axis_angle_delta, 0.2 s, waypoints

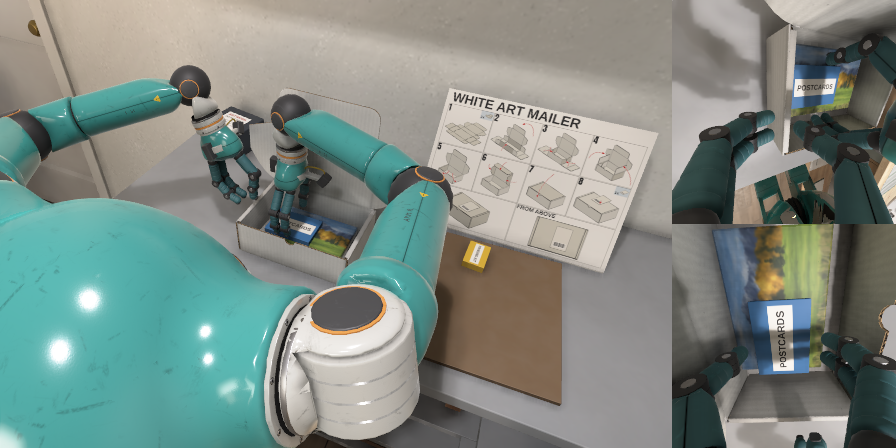R 505 48 865, 0 0 -100, -100 0 0, 81, tips 0 -49 145, 12 48 147, -12 49 147. L 480 145 906, -2 -42 -91, -2 -91 42, 20, tips 0 19 146, 12 -18 146, -12 -18 146. Base. Camera -157 -288 1503, 70 25 -67, 38 -92 5

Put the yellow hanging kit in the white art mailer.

right position: -0.5 -1.3 5.0; rotation: -0.63 0.40 0.66 0.1; gripper: 8.0; thumb: 0.0 -0.1 0.0; index: 0.0 0.0 0.0; middle: 0.0 0.0 0.0
left position: -0.1 0.0 -0.1; rotation: 0.23 -0.24 0.94 0.9; gripper: 2.0; thumb: 0.0 0.0 0.0; index: 0.0 0.0 0.0; middle: 0.0 0.0 0.0
base: 0.0 0.0 0.0
